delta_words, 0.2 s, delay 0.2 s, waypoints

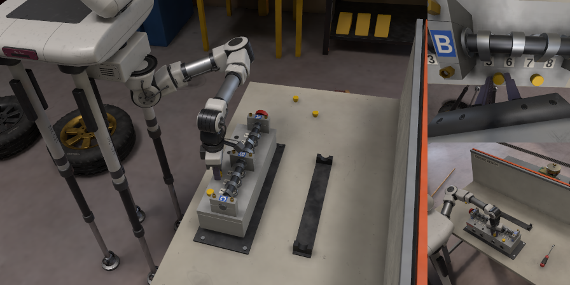R -101 1047 985, 0 100 0, -8 0 -100, 26. Base. Camera 1997, -7 68 73, 99 11 0

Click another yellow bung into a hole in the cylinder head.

R up 10 tipaway 0 open 8 B500500500
